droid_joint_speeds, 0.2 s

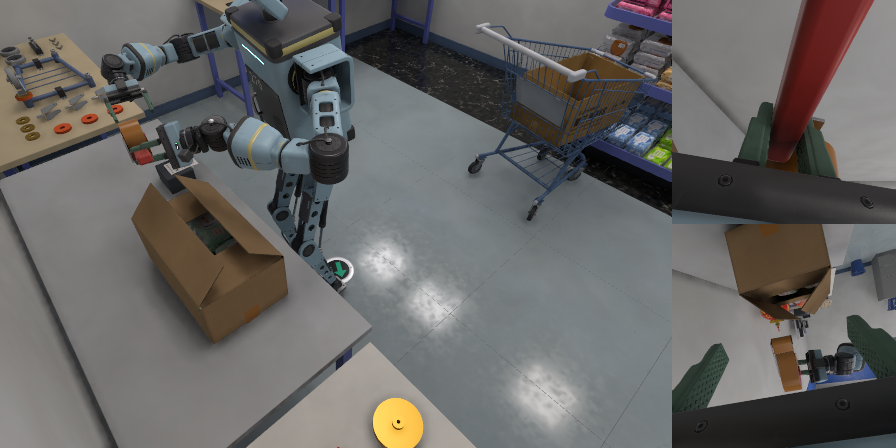R joints 63 51 -49 86 127 -72 110, 495 -203 333, 1 91 -42, -100 0 -1, 110. L joints 94 68 -87 126 13 -40 -35, 544 239 458, 93 -32 -15, 0 -42 91, 22. Torso joints 514. Base. Camera 562 1227 1098, -36 -58 -73, -85 53 -1

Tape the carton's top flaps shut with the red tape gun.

[0.00, 0.00, 0.00, 0.00, 0.00, 0.00, 0.00, 0.00, 0.00, 0.00, 0.00, 0.00, 0.00, -0.01, 0.00, 1.00, 0.000, -0.069, 0.151, 0.22]
